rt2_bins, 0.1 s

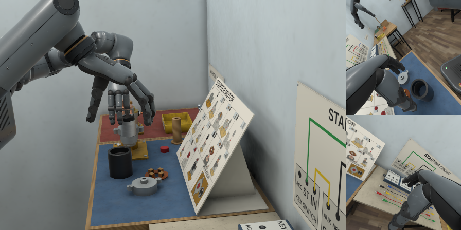R 502 -221 1186, 0 0 -100, 100 0 0, 96, tips 17 -13 122, 29 106 124, 6 107 125, -18 107 121. L 402 237 1042, -1 0 -100, -13 99 0, 84, tips 17 4 124, 28 -97 125, 6 -97 125, -13 -41 66. Base. Camera 675 -1080 1461, -7 95 -31, 100 6 -5

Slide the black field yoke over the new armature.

0 128 128 128 128 128 128 0 128 128 128 128 128 128 128 128 128 128 128 128 128 124 113 128 128 127 31 128 128 128 128 128 128 128 128 128 128 128 128 128 128 128
